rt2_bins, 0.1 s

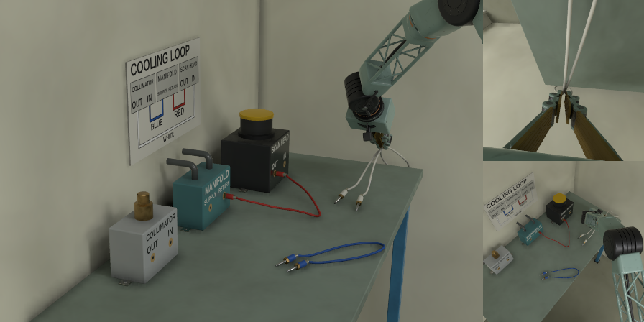R 726 -890 132, -7 -77 -63, 100 -10 1, 8. Base. Camera 357 1280 787, 34 -88 -32, -93 -36 1

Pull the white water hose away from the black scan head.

0 126 142 127 128 129 129 247 128 128 128
